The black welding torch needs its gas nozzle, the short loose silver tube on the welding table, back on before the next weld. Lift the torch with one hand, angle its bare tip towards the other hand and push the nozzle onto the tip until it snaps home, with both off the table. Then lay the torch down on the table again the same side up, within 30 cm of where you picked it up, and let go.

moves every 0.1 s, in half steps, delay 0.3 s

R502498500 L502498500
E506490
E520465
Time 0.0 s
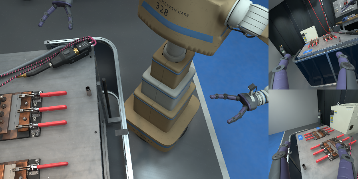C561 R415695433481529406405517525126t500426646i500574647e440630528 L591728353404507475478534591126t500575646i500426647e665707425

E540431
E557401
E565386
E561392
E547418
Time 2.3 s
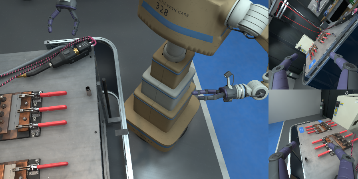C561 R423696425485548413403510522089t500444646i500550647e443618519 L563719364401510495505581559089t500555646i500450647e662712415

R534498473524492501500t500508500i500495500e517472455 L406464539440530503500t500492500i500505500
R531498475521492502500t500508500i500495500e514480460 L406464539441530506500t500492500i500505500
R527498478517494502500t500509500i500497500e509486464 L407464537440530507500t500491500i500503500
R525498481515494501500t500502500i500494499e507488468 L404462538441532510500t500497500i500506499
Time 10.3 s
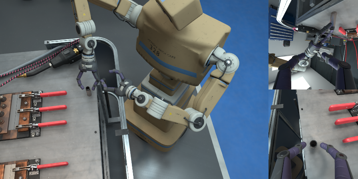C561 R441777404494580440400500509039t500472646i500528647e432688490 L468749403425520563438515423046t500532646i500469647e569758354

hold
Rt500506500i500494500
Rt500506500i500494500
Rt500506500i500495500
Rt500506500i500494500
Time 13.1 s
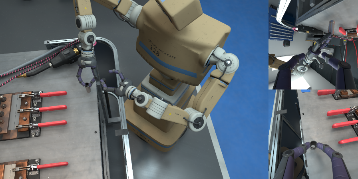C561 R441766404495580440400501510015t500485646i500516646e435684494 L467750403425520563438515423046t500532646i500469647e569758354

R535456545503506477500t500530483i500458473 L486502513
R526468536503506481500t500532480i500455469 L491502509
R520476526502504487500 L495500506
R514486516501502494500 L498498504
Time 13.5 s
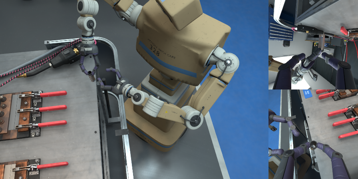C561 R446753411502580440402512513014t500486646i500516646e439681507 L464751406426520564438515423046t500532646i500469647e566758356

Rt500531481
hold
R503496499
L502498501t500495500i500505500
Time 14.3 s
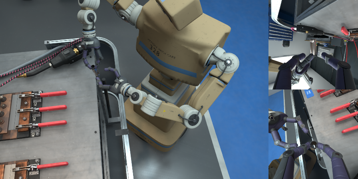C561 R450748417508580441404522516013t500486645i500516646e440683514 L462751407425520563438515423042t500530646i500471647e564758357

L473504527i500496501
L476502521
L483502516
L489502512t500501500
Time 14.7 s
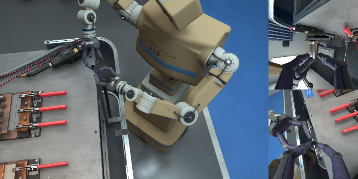C561 R450748417508580441404522516013t500486645i500516646e440683514 L456753412426520564438515423025t500522645i500481645e560757360

L496500507
hold
hold
Lt500495500i500505500
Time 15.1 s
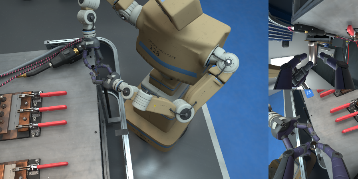C561 R450748417508580441404522516013t500486645i500516646e440682514 L452754415426520564438515423035t500526646i500475647e557756363

hold
Lt500495500i500505500
Lt500495500i500505500
Lt500495500i500505500
Lt500495500i500505500
Lt500498500i500502500
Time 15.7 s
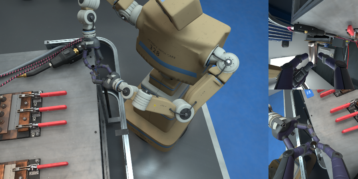C561 R450748417508580441404522516013t500486645i500516646e440682514 L452754415425520563438515423026t500522646i500479647e557756364

Lt500488495i500518493
Lt500476487i500535480
Lt500467480i500546468
hold
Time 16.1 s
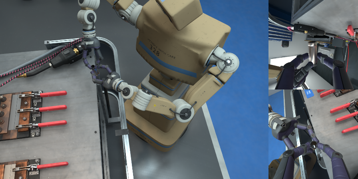C561 R450748417508580441404522516013t500486645i500516646e440682514 L452754415425520563438515423020t500518647i500481647e557756364

hold
Rt500517492i500474487 Lt500469482
Rt500501500i500499500 L504496500
Rt500498500i500502500
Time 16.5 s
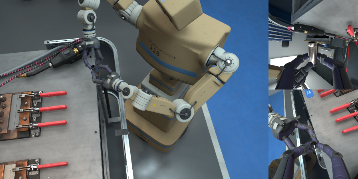C561 R450748417508580441404522516013t500486645i500516646e440682514 L452754415425520563438515423015t500515645i500484646e556756364

Rt500497500i500504500
R502498501t500491500i500509500
Rt500489500i500509500
Rt500490500i500506500
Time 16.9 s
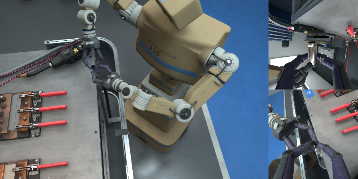C561 R450748417508580441404522516017t500484646i500518647e440683514 L452754415425520563438515423014t500515645i500484646e556756364

Rt500496500
R503486508t500501500
R500468522t500502500
R492454541503504499500t500501500
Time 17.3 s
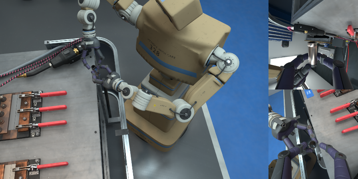C561 R450748417508580441404522516036t500473646i500526646e440683514 L452754415425520563438515423014t500515645i500484646e556756364

R478448561507510499500
R460462574513522500500t500487500i500512500
R443492576518534500500t500476500i500524500e511510531
R431520577522540500500t500477500i500523500 L502496487504496497500
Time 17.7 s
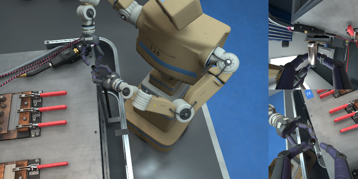C561 R449743421508580441404522517036t500474646i500526646e442684520 L452754415425520563438515423014t500515645i500484646e556756364

R426534579524544501500i500516500 L503494463513490493500
R429540576522544505500 L504492435524482488500
R432546575520544506500 L505488411534476482500
R433554574519542507500e501508507 L504486392540474478500
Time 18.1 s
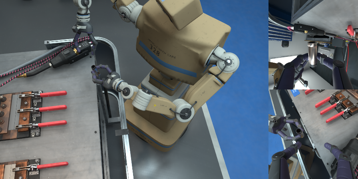C561 R440740435499585447408520535066t500458646i500540647e444687528 L452754415425520563439515423014t500515645i500484646e557756363

R438556569516540508500e503502504 L504486387543472477500
R447552560514536507500e501500503 L503486385545470478500
R457544550510530507500e503494499 L505486386546470481500
R466534539508522506500e503490495 L505486386546472481500
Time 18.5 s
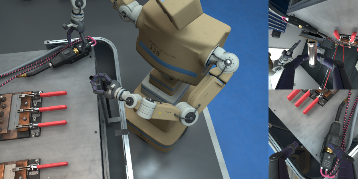C561 R425750450484591462423513562085t500449646i500551647e445690531 L452752400419517556452536420014t500515645i500484646e561758360

R476526530506516505500e500494496 L503486385547472483500
R485516521504512505500e496500495 L503486385548472486500
L504486387549472487500
L505484386550474490500
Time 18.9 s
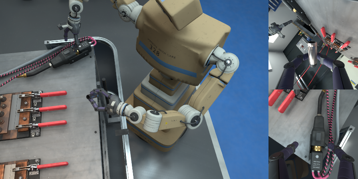C561 R413761463473593475440504580085t500449646i500551647e446689532 L452750373411514543478570431014t500515645i500484646e565757356

L504486387549474492500
L504488401544476493500
L504488419537480494500
L503490437530484495500
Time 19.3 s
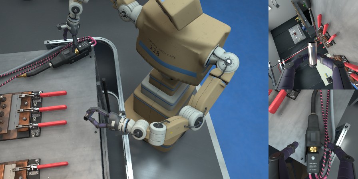C561 R410763465470593478444501583085t500449646i500551647e445690532 L452748349405510529497591458014t500515645i500484646e566753353

L503492450522488496500
L503494468514492498500
L505494487
hold
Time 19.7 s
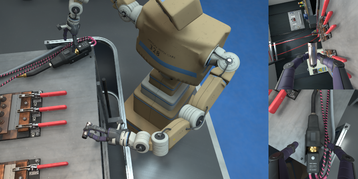C561 R410763465470593478444501583085t500449646i500551647e445690532 L452746330402508519505599485014t500515645i500484646e564745351

L504496502498498499500
hold
L504496505
hold
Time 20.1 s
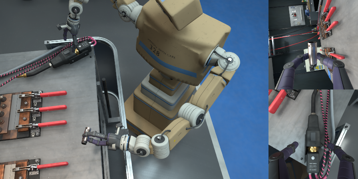C561 R410763465470593478444501583085t500449646i500551647e445690532 L452745326402507516506599491014t500515645i500484646e563741351

hold
hold
hold
hold
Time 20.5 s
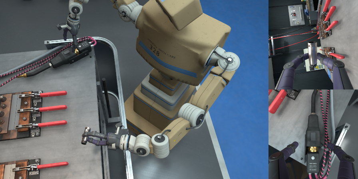C561 R410763465470593478444501583085t500449646i500551647e445690532 L452745326401508515507599491014t500515645i500484646e563741351

L504496505
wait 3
R499512497
R496528494
R494544490
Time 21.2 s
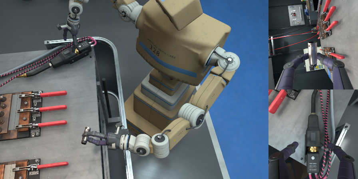C561 R410763465470593478444501583085t500449646i500551647e445690532 L452745326401508515507599491014t500515645i500484646e563742351

R493554487
R492560489
R494560495
R496550498
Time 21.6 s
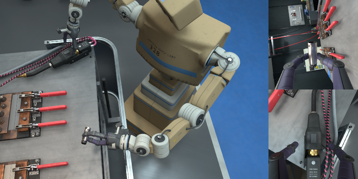C561 R409770463470593478444501583085t500449646i500551647e442692530 L452745326401508515507599491014t500515645i500484646e563742351

R497540501
R499530502
R501522503
R502512501
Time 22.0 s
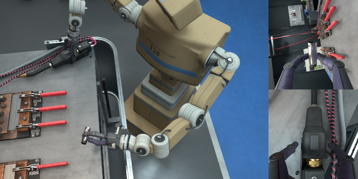C561 R407782462470593479444501583085t500449646i500551647e437699527 L452745326401508515507599491014t500515645i500484646e563742351

hold
hold
Rt500508500i500495500 Lt500470483i500545468
hold
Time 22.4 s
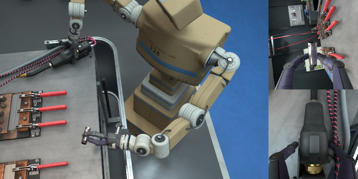C561 R407787462469593479444500583086t500449646i500551647e435702527 L452745326401508515507599491014t500515645i500484646e564742351

Rt500506500i500495500
Rt500501500i500495500
Rt500495500i500495500
Ri500495500
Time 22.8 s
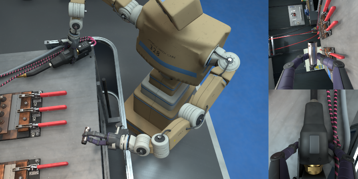C561 R407787462469593479444500583076t500455646i500548646e435702527 L452745326401508515507599491014t500515645i500484645e563742351

Ri500494500
R504498502
Ri500495500
Ri500495500
Ri500495500
Ri500495500
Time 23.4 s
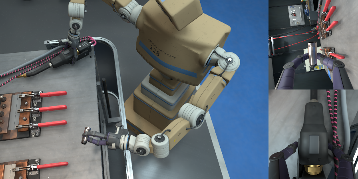C561 R406787462469593479444500583077t500451646i500544646e435702527 L452745326401508515507599491014t500515645i500484645e563742351

Ri500495500
hold
Ri500499500
Rt500511500i500487499
Rt500524497i500468493
Rt500536492i500451482
Rt500539489i500446477
Ri500446476
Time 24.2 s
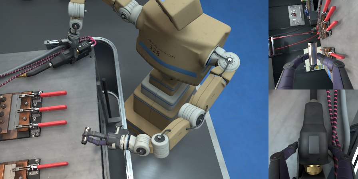C561 R406787462469593479444500583072t500452646i500541646e435702527 L452745326401508515507599491014t500515645i500484645e563742351

Rt500538489
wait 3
R505488498
R509476496498498499500
R514460489497494501500
R517440484496492503500
R519424481499490502500 L509496505
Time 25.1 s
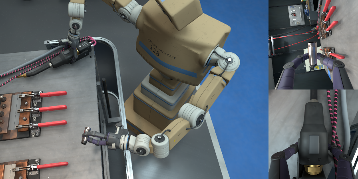C561 R407787462470593479444500583064t500458646i500539646e435702527 L452745326401508515507599491014t500515645i500484645e564742351

R523408482499490502500
R522414484499490502500
R518430487499492502500
R511456492
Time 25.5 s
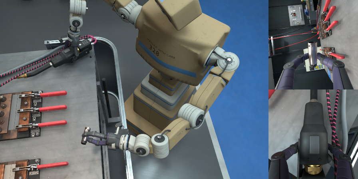C561 R409781460471593477440501580065t500458646i500539646e437696526 L451745326401508515507599491014t500515645i500484645e564742350

R508470497500498500500
hold
R505484503
L507496504
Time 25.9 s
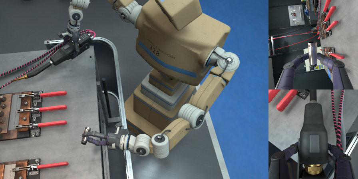C561 R412767456472593474434501576065t500458646i500539647e441689526 L452746326401508515507599491014t500515645i500484645e564742351

hold
hold
hold
hold
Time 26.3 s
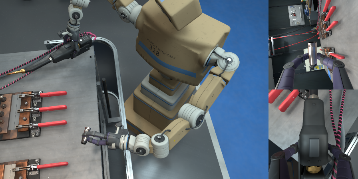C561 R412766455473593473434502575065t500458646i500539647e442689526 L451745326401508515507599491014t500515645i500484645e564742351

hold
hold
hold
hold
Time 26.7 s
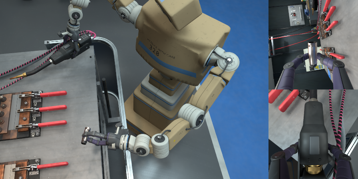C561 R412766455473593473434502575065t500458646i500539647e442689526 L452746326401508515507599491014t500515645i500484645e564742350

hold
hold
hold
hold
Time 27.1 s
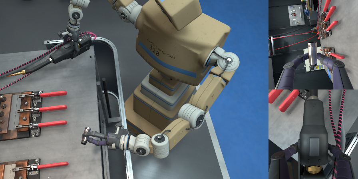C561 R412766455473593473434502575065t500458646i500539647e442689526 L452746326401508515507599491014t500515645i500484645e564742350

hold
hold
hold
hold
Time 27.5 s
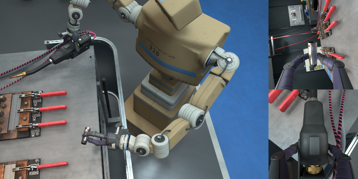C561 R412766455473593473434502575065t500458646i500539647e442689526 L452746326401508515507599491014t500515645i500484645e564742350

hold
hold
hold
hold
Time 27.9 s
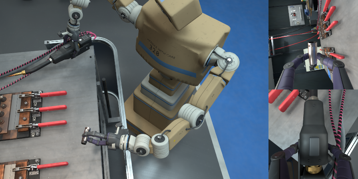C561 R412766455473593473434502575065t500458646i500539647e442689526 L452746326401508515507599491014t500515645i500484645e564742351

R513486502504494502500
R522484500503486504500
R532482499503476504500
R539480495504468505500
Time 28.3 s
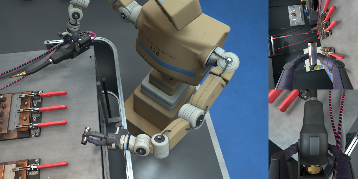C561 R412766455473593473434502575065t500458646i500539647e442689526 L452746326401508515507599491014t500515645i500484645e564742351

R542478488505462503500
R541474481504462502500
R540472475501460503500
R538472474501462503500
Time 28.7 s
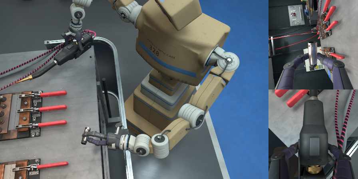C561 R417765454476593471422499563065t500458646i500539647e442689528 L452746326401508515507599491014t500515645i500484645e564742350

R536472474501462503500
R537472472501462503500
R537474472501460503500
R538474474501460503500
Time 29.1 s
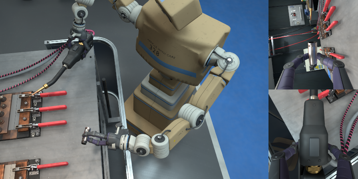C561 R425762449483593466408498539065t500458646i500539647e443688527 L452746326401508515507599491014t500515645i500484645e564742351

R539472473501460503500
R539472473499460502500
R536472474499462502500
R533474474498464504500
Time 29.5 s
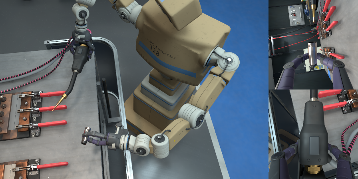C561 R432759443492593464401496512065t500458646i500539647e443685523 L452746326401508515507599491014t500515645i500484645e564742351

R528476481498470504500
R524480488499478502500
R514482494501488503500
R511484497501492503500
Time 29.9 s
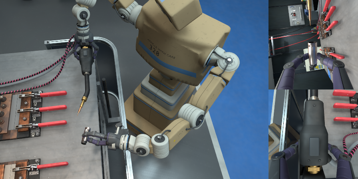C561 R438756437501593463401495485065t500458646i500539647e443681519 L452746326401508515507599491014t500515645i500484645e564742351

hold
hold
hold
hold
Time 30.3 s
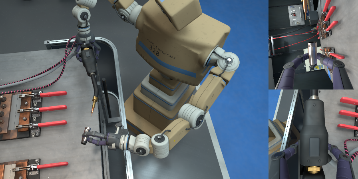C561 R441755435504593463404494474065t500458646i500539647e444680517 L451746326401508515507599491014t500515645i500484645e564742351

hold
hold
hold
hold
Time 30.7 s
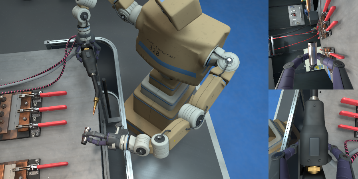C561 R442755435505593463404494473065t500458646i500539647e444680517 L452746326401508515507599491014t500515645i500484645e564742351

hold
L511490517500498500500
L517486529497496501500
L525482540495492502500
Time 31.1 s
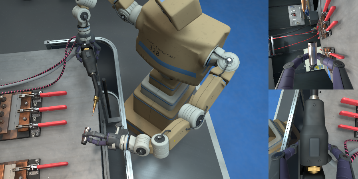C561 R442755435505593463404494473065t500458646i500539647e444680517 L452746326401508515507599491014t500515645i500484645e564742351

L527478543492490503500
L527478543494490504500
L522480536494492504500
L516484526
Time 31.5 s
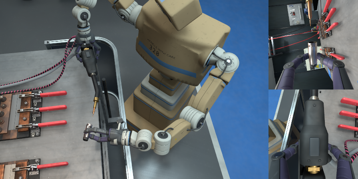C561 R442755435505593463404494473065t500458646i500539647e444680517 L453744329401508513507599490014t500515645i500484645e567752352

L512488520496498503500
L510492512
L505496507
hold
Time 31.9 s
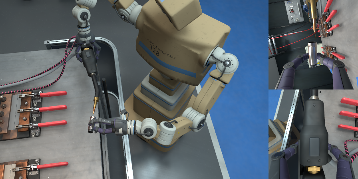C561 R442755435505593463404494473065t500458646i500539647e444680517 L457741337400508506507599485014t500515645i500484645e571762355

hold
hold
hold
hold
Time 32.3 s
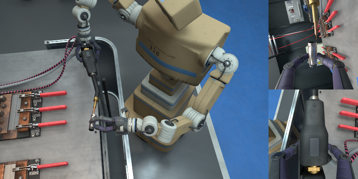C561 R442755435505593463404494473065t500458646i500539647e444680517 L458740339400507505506599484014t500515645i500484645e571763356

L504494500
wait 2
L504496500
hold
L503498499
L497510496503500499500
L491520495504500500500
L493516501504500500500
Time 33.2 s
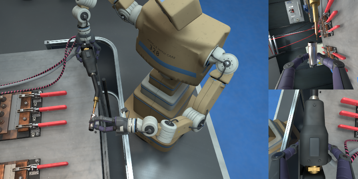C561 R442755435505593463404494473065t500458646i500539647e444680517 L458740338400507505506599484014t500515645i500484645e571763356

L500506509
L506498519
L507498526
L506500532
